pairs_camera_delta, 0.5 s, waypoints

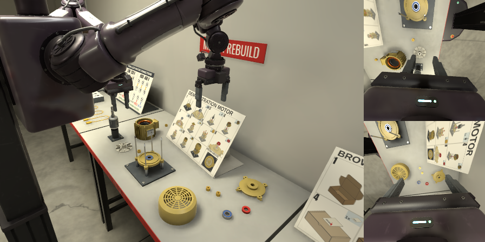R 109 -74 806, -2 90 44, 83 -23 51, 110. L -268 -61 963, -1 90 43, -80 25 -54, 44. Base. Camera 635, 2 -90 -43

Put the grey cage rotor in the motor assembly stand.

R: position x=+0 y=-1 z=+0 rotation rx=+0.0 ry=+0.0 rz=+0.0 | L: position x=-90 y=-59 z=+135 rotation rx=+0.1 ry=+1.2 rz=+1.1 | base forward=+0 left=+0 turn_left=+0.0
